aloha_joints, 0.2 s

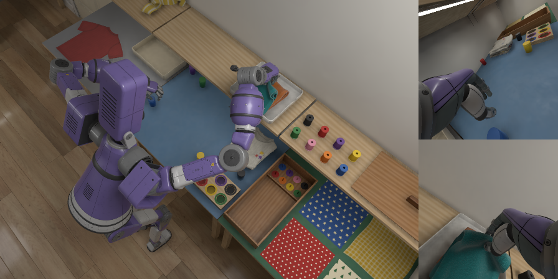R joints 140 38 -84 74 73 -75 38, 667 -198 1258, 21 1 -98, 98 0 21, 7, tips 11 39 123, 21 60 124, 4 61 125, -12 57 122. L joints 84 86 -86 111 111 -25 -46, 427 300 858, 9 -10 -99, -66 73 -14, 28, tips 15 -26 124, 21 -68 126, 4 -69 125, -13 -69 122. Torso joints 429. Base. Camera -102 -640 2353, 33 33 -88, 72 -70 1
[1.461, 1.498, -1.502, 1.935, 1.933, -0.442, -0.798, 0.29, 0.015, -0.026, 0.124, 0.021, -0.068, 0.126, 0.004, -0.069, 0.125, -0.013, -0.069, 0.122, 2.436, 0.657, -1.467, 1.293, 1.274, -1.304, 0.660, 0.07, 0.011, 0.039, 0.123, 0.021, 0.060, 0.124, 0.004, 0.061, 0.125, -0.012, 0.057, 0.122, 0.429, 0.000, 0.000, 0.000]

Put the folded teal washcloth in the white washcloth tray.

[1.461, 1.497, -1.503, 1.934, 1.933, -0.441, -0.798, 0.29, 0.015, -0.025, 0.125, 0.021, -0.068, 0.126, 0.004, -0.069, 0.125, -0.013, -0.068, 0.121, 2.413, 0.601, -1.468, 1.176, 1.285, -1.284, 0.600, 0.00, 0.016, 0.050, 0.119, 0.020, 0.053, 0.122, 0.004, 0.057, 0.124, -0.012, 0.058, 0.122, 0.430, 0.000, 0.000, 0.000]
